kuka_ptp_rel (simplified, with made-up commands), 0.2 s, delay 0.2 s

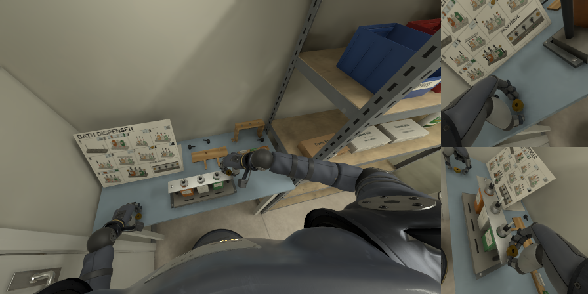R joints 23 52 -59 122 32 -51 22, 396 -125 142, 0 1 -100, 72 69 1, 19, tips 15 31 124, 24 65 125, 6 65 125, -10 43 56, -22 42 51. L joints -29 13 12 109 22 -46 -9, 337 328 16, 0 0 -100, -100 0 0, 39, tips 15 -20 125, 23 -73 125, 6 -74 126, -10 -40 66, -21 -39 60. Torso joints 922. Base. Camera 121 -17 763, 56 -13 -82, -23 -97 0

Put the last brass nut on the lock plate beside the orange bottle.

R: GRIP(4.8)
L: GRIP(12.9)
L: SET_thumb({thumb_x 0.0, thumb_y -8.0, thumb_z 0.0})
L: SET_index({index_x 0.0, index_y 7.0, index_z 0.0})
L: SET_middle({middle_x 0.0, middle_y 8.7, middle_z 0.0})
